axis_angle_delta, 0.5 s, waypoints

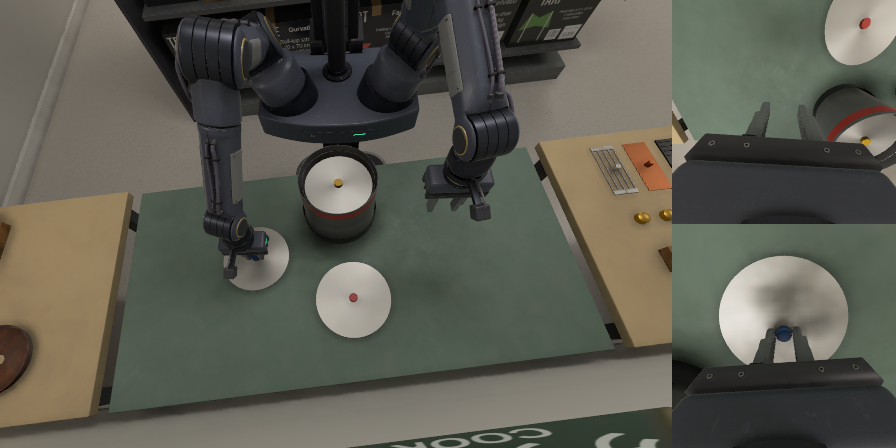R 509 -237 23, 0 -1 -100, 0 -100 1, 25. L 477 219 237, 0 0 -100, 0 -100 0, 40. Base. Camera 773 17 831, -40 -3 -92, 1 100 -4

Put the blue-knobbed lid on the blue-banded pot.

right position: 0.0 0.0 1.8; gripper: 0.0
left position: 0.0 0.0 0.0; rotation: 0.27 -0.96 0.06 0.1
base: 0.0 0.0 0.0
